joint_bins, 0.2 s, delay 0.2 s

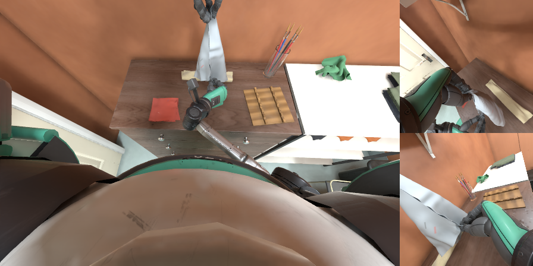R joints 12 5 -57 98 118 87 -26, 475 -8 297, 91 20 -36, 23 -97 4, 0, tips 15 41 126, 23 50 126, 5 50 126, -12 47 122, -27 49 109. L joints 114 5 -104 75 85 -110 144, 519 23 511, 18 -2 -98, -20 -98 -2, 0, tips 14 -37 126, 22 -49 125, 4 -48 125, -12 -47 122, -28 -49 109. Torso joints 356. Base. Head 6 66. Camera 72 6 720, 38 4 -92, 10 -99 0

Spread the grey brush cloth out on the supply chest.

129 141 124 131 121 116 136 0 128 128 128 128 128 128 128 128 128 128 128 128 128 128 128 130 142 127 145 120 137 114 0 128 128 128 128 128 128 128 128 128 128 128 128 128 128 128 128 128 128 128 128 128
